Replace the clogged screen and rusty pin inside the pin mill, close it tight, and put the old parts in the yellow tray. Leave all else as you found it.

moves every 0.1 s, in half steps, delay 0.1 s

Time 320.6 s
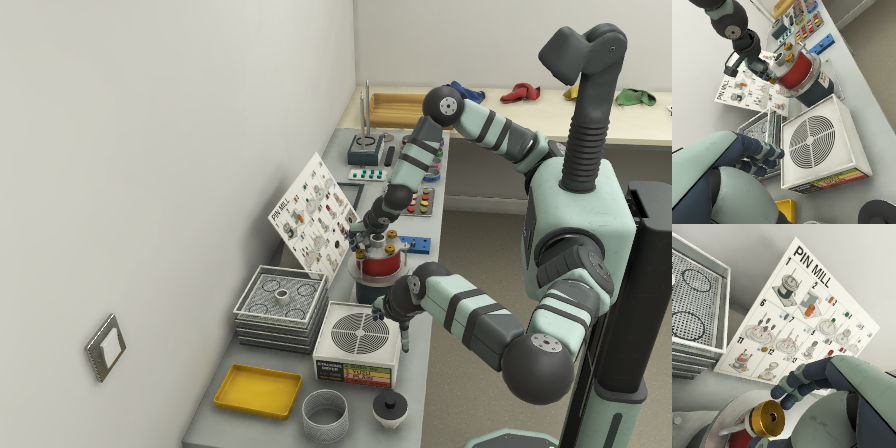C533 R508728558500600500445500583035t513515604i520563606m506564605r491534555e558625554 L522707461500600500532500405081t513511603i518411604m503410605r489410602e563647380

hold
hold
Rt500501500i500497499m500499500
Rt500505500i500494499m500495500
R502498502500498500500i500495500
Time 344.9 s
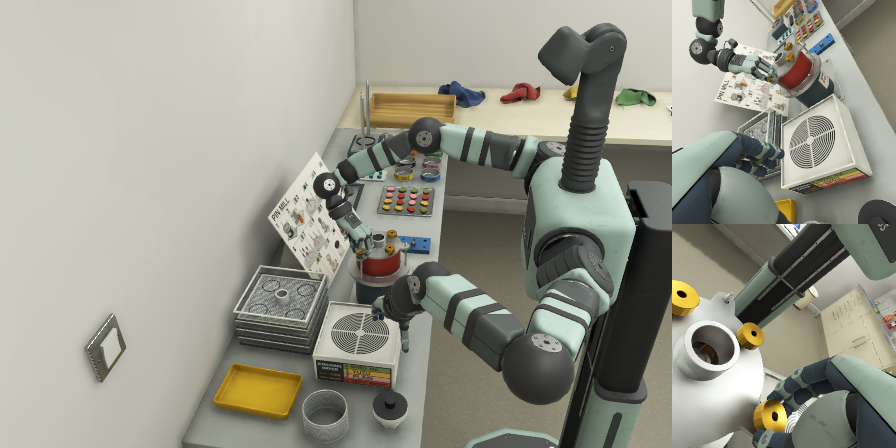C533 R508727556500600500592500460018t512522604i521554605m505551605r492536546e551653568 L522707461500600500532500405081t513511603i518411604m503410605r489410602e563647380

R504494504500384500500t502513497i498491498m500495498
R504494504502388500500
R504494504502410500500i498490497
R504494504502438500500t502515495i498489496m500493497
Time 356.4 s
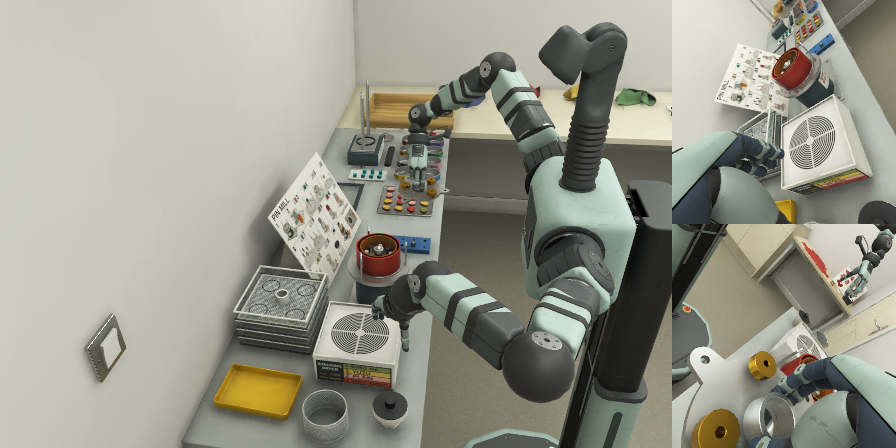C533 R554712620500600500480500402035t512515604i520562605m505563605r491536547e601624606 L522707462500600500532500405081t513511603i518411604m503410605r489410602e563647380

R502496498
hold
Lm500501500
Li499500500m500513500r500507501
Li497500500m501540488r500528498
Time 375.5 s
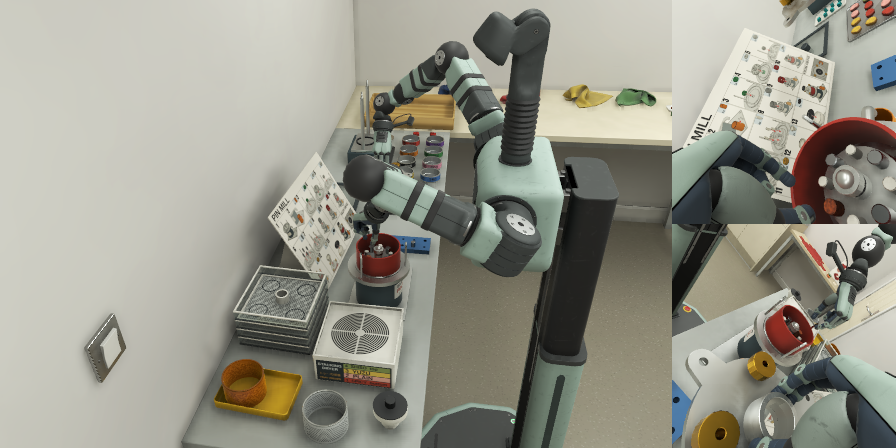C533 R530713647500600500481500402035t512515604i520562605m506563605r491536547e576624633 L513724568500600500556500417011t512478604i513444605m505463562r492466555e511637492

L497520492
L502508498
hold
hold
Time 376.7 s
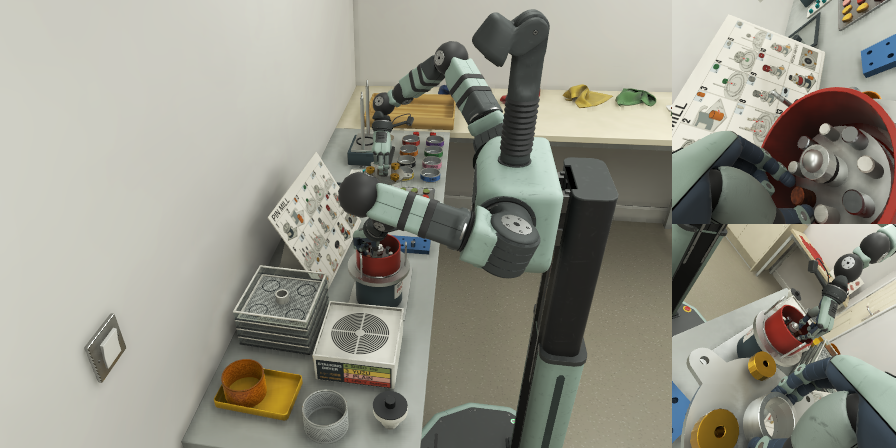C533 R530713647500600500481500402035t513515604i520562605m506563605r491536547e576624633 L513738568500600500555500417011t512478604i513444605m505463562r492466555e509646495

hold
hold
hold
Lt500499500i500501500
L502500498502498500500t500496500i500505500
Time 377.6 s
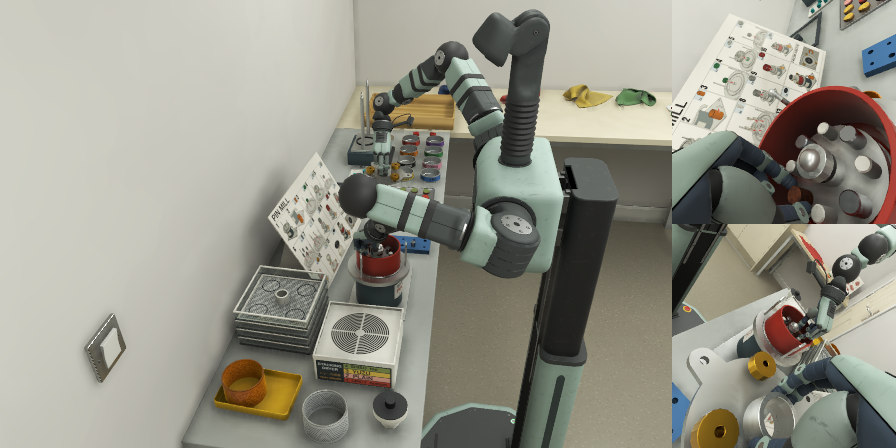C533 R530713647500600500481500402035t513515604i520562605m506563605r491536547e576624633 L513738568500600500555500417005t513474604i513449606m505463562r492466555e509646495

Lt501495499i501506498m500500499r500500499
L502500498t501489497i502511496m500500497r500500497
Lt501486496i502513495
Li502512495m500500497
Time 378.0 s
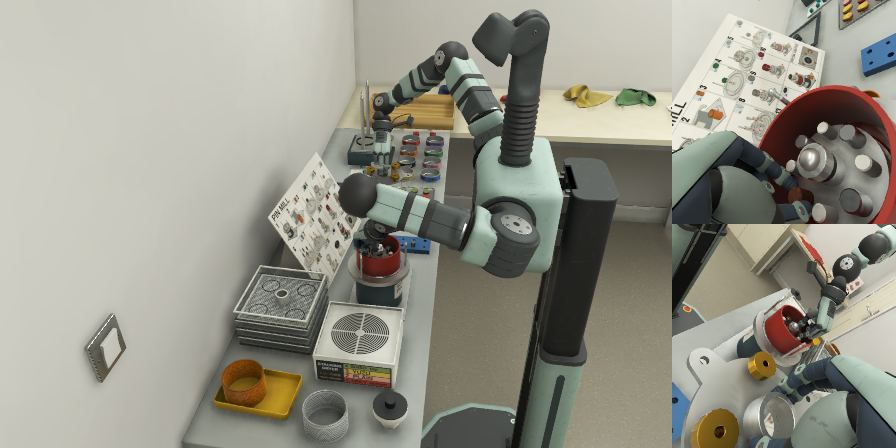C533 R530713647500600500481500402035t513515604i520562605m506563605r491536547e576624633 L513738568500600500555500417004t513474604i514451605m505463561r492466554e509647495

Lt501485495i502513495m500500497r500500498
L502496496r500500498
L502484496t501490497i501509497m500500497r500500498
L502470498t501492498i501507498r500500498
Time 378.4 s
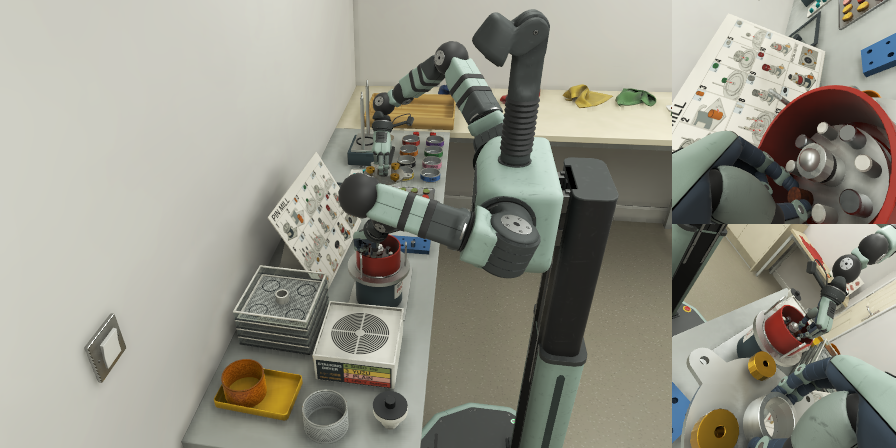C533 R530713647500600500481500402035t513515604i520562605m506563605r491536547e576624633 L513738568500600500555500417003t512473604i513451605m505463557r492466551e509646495

L502458498t501494498i501506498m500500498r500500498
L504450498m500500498r500499498
L502448496e505472487
L502448496e505474487
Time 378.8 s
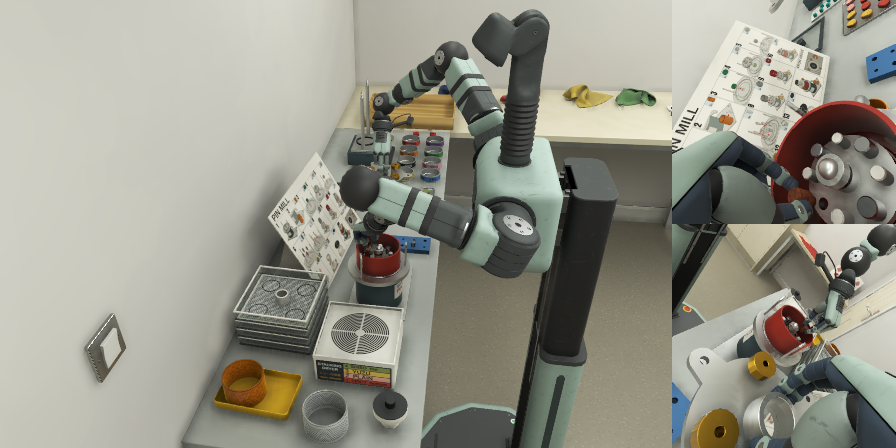C533 R530713647500600500481500402035t513515604i520562605m506563605r491536547e576624633 L513729568500600500555500417004t513474604i513451605m505463555r492465549e510639493

L502444496
L499440492
L478450458500504500500
L454468422500508500500
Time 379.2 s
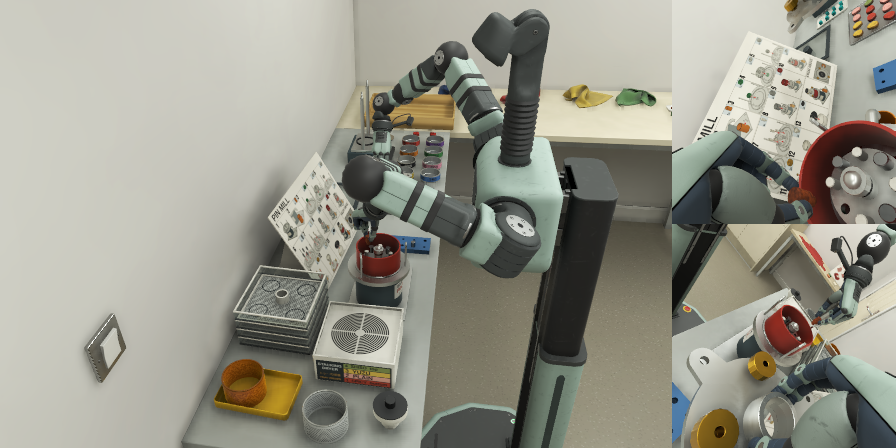C533 R530713647500600500481500402035t513515604i520562605m506563605r491536547e576624633 L512718567500600500555500416004t513474604i513451605m505463554r492465549e511632486

L440490399500516500500e480510375
L435508394500522498500e484530371
L438524396500524498500
L438530401500526500500
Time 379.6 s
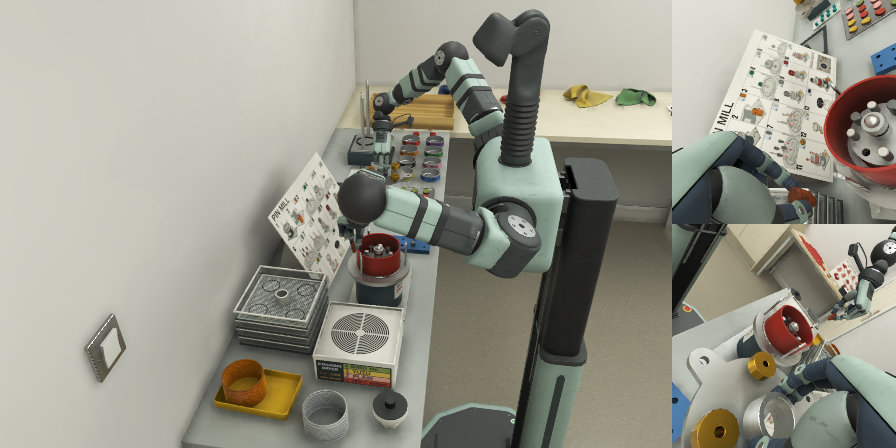C533 R530712646500600500481500402035t513515604i520562605m506563605r491536547e576624633 L499717546500600500545500411004t513474604i513451605m505463554r492465549e508636460

L440534403500526500500
L440536403502526500500
L440538401502524500500t501492498i501507498
L438540399500524500500t501490497i501509497r500499499e513536445
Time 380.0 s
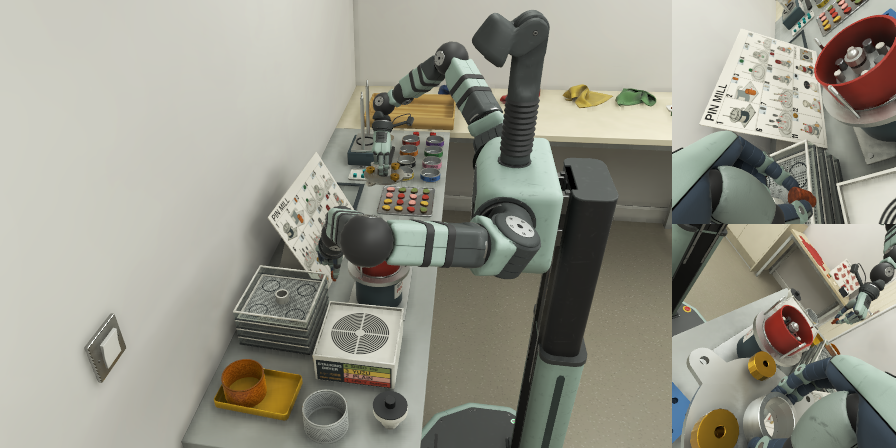C533 R530713647500600500481500402035t513515604i520562605m506563605r491536547e576624634 L485726524501600500526500403004t513474604i513451605m505463554r492465549e511643442

L438540401500524502500t502489497i502510497m500499499
L438540401500526500500t502488496i502511496
L438540403500526500500t502486496i502513495
L441542405500524500500m500500499r500500499
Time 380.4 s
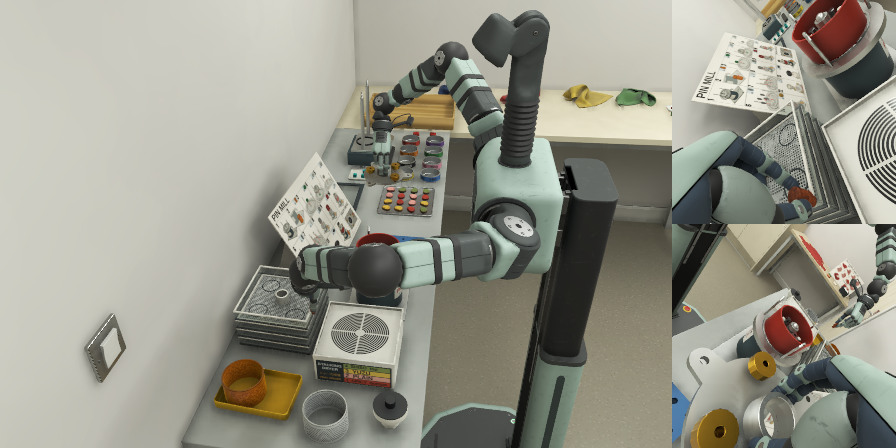C533 R530713646500600500481500402035t513515604i520562605m506563605r491536547e576624634 L473734505501600500510500401004t513473604i514451605m505462553r492464548e513649435

L445548409500524502500
L450552416500524502500
L459554432500524500500
L469552449500524500500
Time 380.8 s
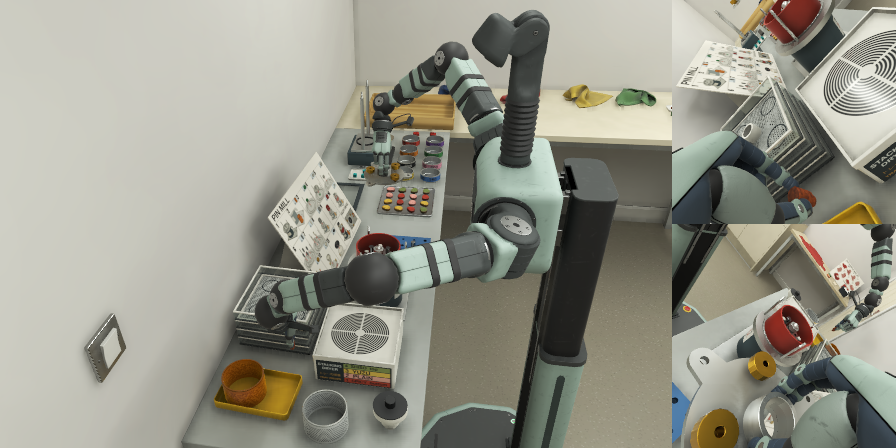C533 R530713646500600500481500402035t513515604i520562605m506563605r491536547e576624634 L461746486500600500490500400004t513473604i513451605m506462553r492464547e509656439

L476556462500518500500
L483558471500512502500
L492556483t501488496i502512496
L499548492t501492498i501508498
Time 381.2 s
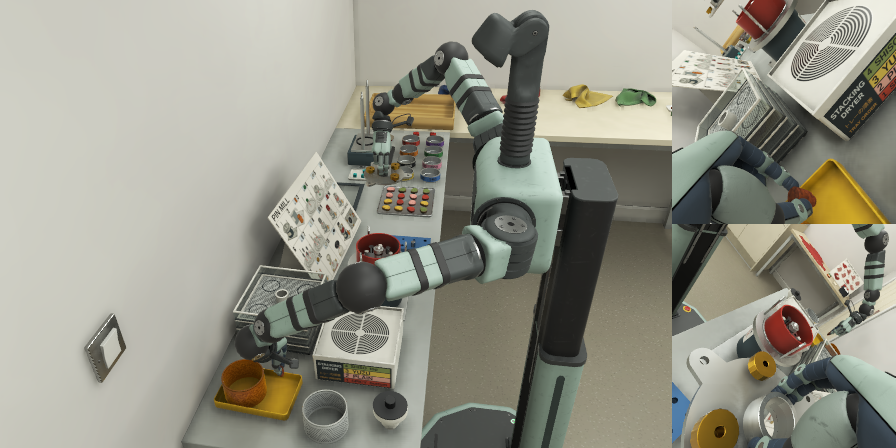C533 R530713647500600500481500402035t513515604i520562605m506563605r491536547e576624634 L457757480500600500480500402004t513473604i513451605m506462553r492464547e507668446

L502538498500500500500t501494498i501506498m500500501
L502528500r500500501
L502516500
Lm500500501
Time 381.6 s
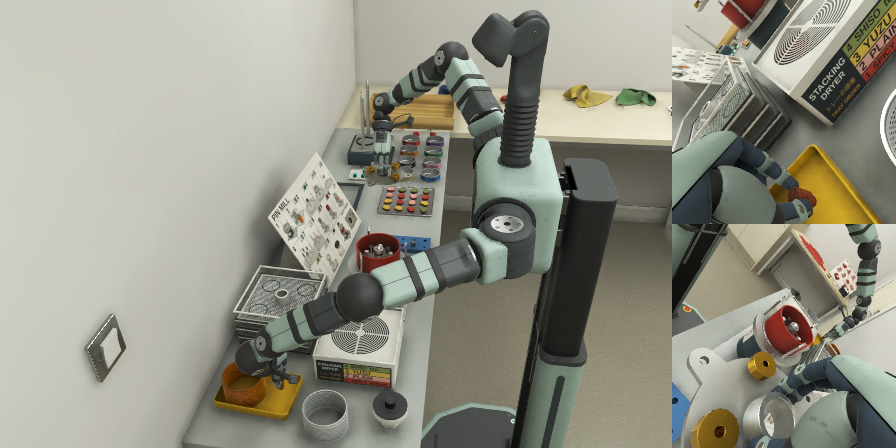C533 R530713646500600500481500402035t513515604i520562605m506563605r491536547e576624634 L457764479500600500480500402004t513473604i513450605m506462553r492464547e506674449

hold
hold
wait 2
L506498497
L508500497
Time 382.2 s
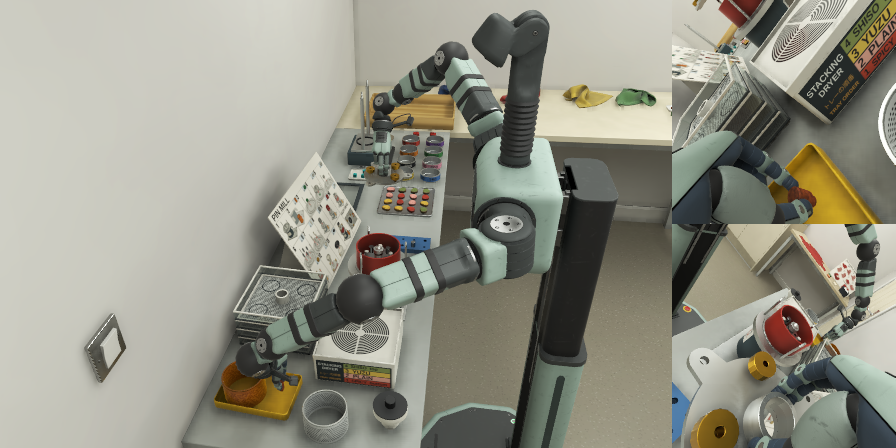C533 R530713647500600500481500402035t513515604i520562605m506563605r491536547e576624634 L457765479500600500480500402004t513473604i513450605m506462554r492464548e506674448

L510500495
L510500495
L508504495
L504508498
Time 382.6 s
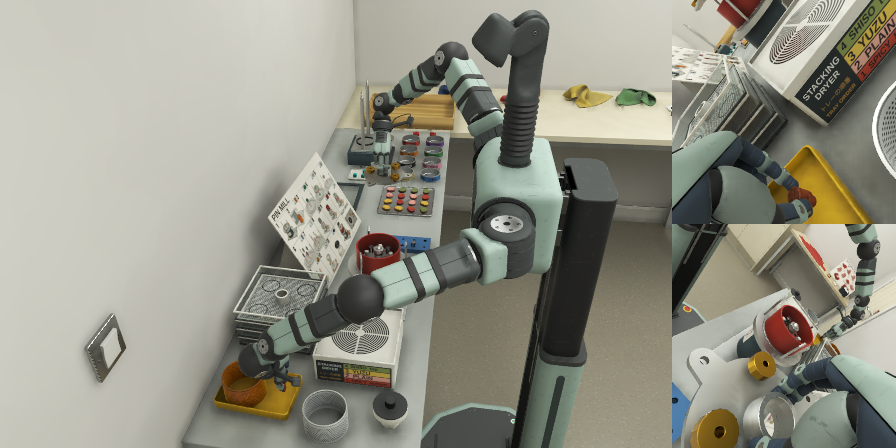C533 R530713646500600500481500402035t513515604i520562605m506563605r491536547e576624634 L458765479500600500480500402004t513473604i513450605m506462554r492464548e507673447

L502510500
L502510500
L504510498
L504510498
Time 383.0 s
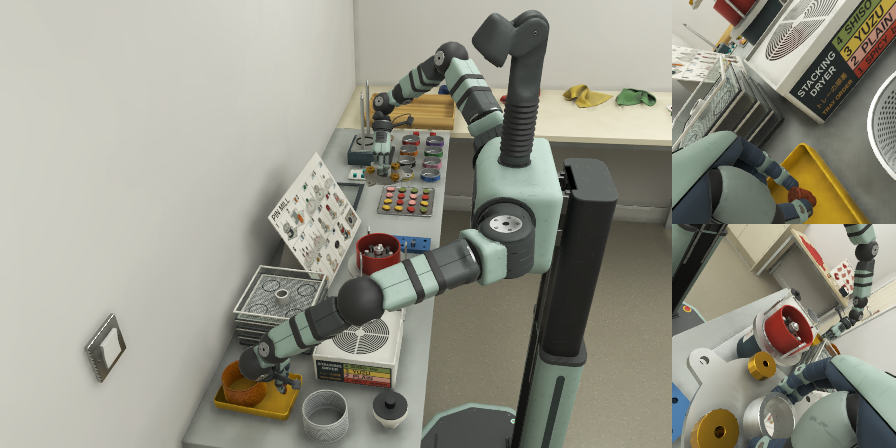C533 R530713647500600500481500402035t513515604i520562605m506563605r491536547e576624634 L458768479500600500480500402004t513473604i513450605m506462554r492464548e507676448

L502510498
L502510498
L504510498
Rt504531490i499485497m499484495 L504510500
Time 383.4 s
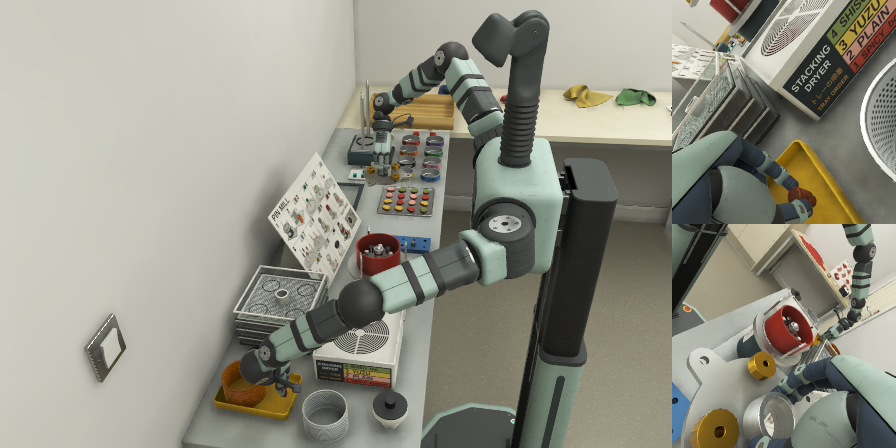C533 R530713646500600500481500402035t513515604i520562605m506563605r491536547e576624634 L458770479500600500480500402004t513473604i513450605m506462554r492464548e507678449

L502510498
L502510498
L504510498
L504508498
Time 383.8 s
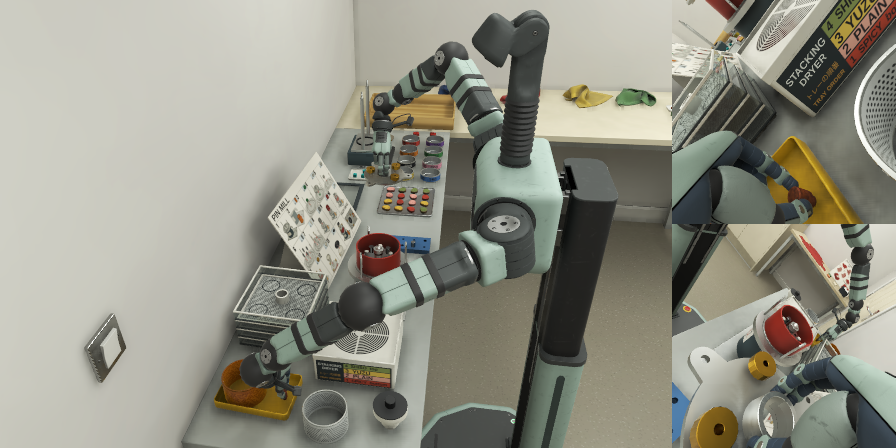C533 R530713647500600500481500402035t514515604i521562606m505563605r491536547e576624634 L458773479500600500480500402004t513473604i513450605m506462554r492464548e507681451

L504504498
hold
hold
hold
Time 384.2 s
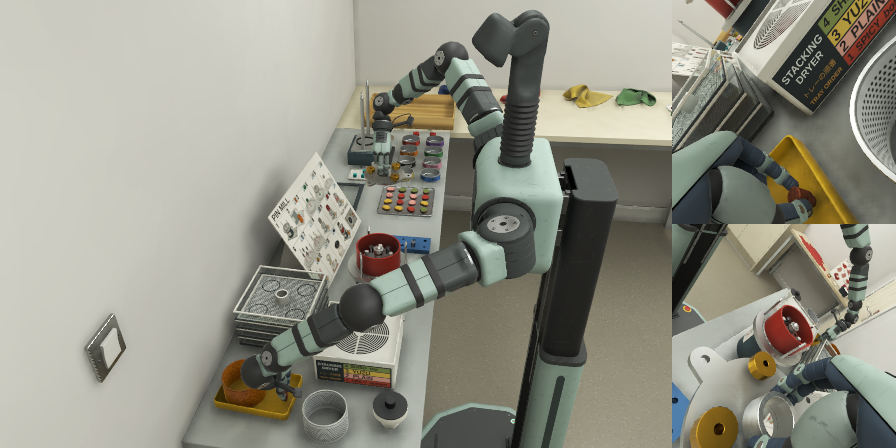C533 R530713646500600500481500402035t514515604i521562606m505563605r491536547e576624634 L458774479500600500480500402004t513473604i513450605m506462554r492464548e507681451

hold
Lt500494499r500501501
L504500500
hold
L504498498
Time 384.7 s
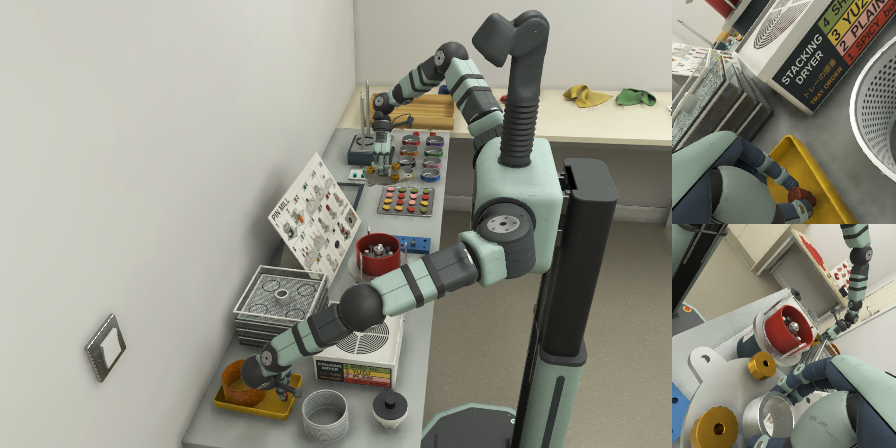C533 R530713646500600500481500402035t514515604i521562606m505563605r491536547e576624634 L458774479500600500480499402005t513474604i513450605m506462554r492465548e507681451

Rt502531490i498485496 Lt500492498
hold
Li501507498r500499500
Lt501493498
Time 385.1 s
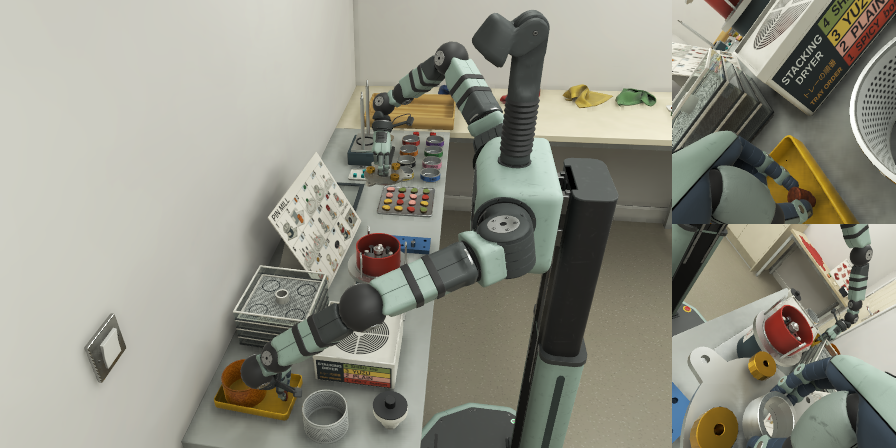C533 R530713647500600500481500402035t514515604i521562606m505563605r491536547e576624634 L458774479500600500480500402004t513473604i513450605m506462554r492465549e507681451

hold
Lt501494498i501507498
Lt500497499i500503499
Lt500501500i500500499
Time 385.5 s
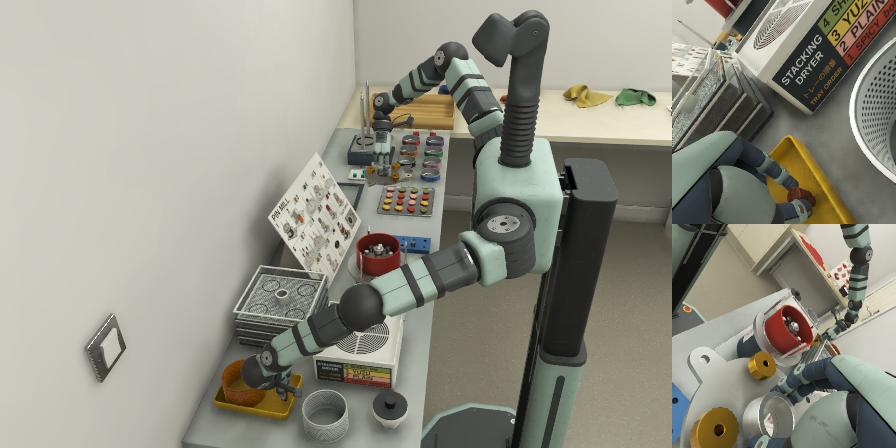C533 R530713647500600500481500402035t514515604i521562606m505563605r491536547e576624634 L458773479500600500480500402005t513473604i513450605m506462554r492464549e507681451

Li500499500
Lt500501500
Lt500501500i500499500
Lt500502500i500498500
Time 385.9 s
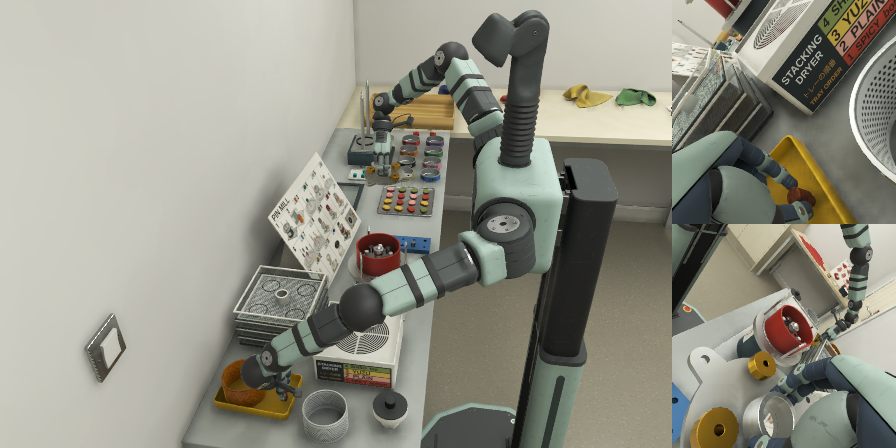C533 R530713646500600500481500402035t514515604i521562606m505563605r491536547e576624634 L458774479500600500480500402007t512475604i513448605m506462554r492464549e507681451

L504488500t500505500i500494500m500500501r500501501
L504472498t500507500i499492500m500502503r500501504
Rt501531490 L504452496t500505500m500500503r500501504
L504438496i500496500m500502504r500501504
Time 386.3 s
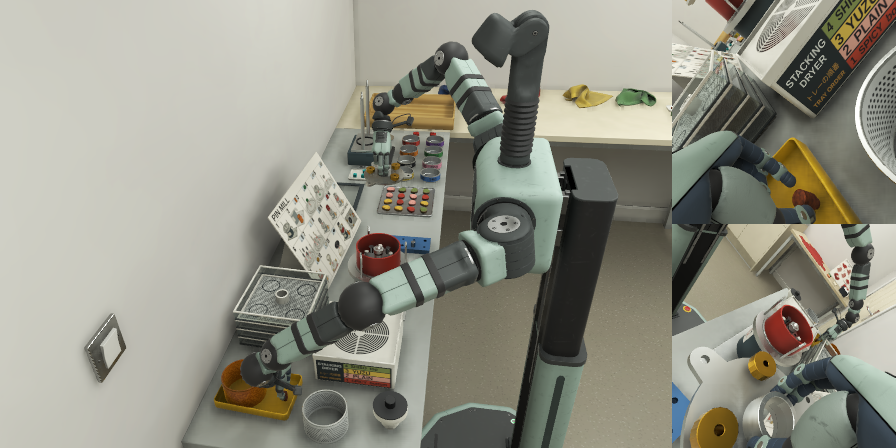C533 R530713647500600500481500402035t513515604i521562606m505563605r491536547e576624634 L458769479500600500480500402016t512481604i512441605m506463557r492465552e507676448

L504428498m500500505r500501503
L504428498
L504428498m500499503r500500502
L504430498
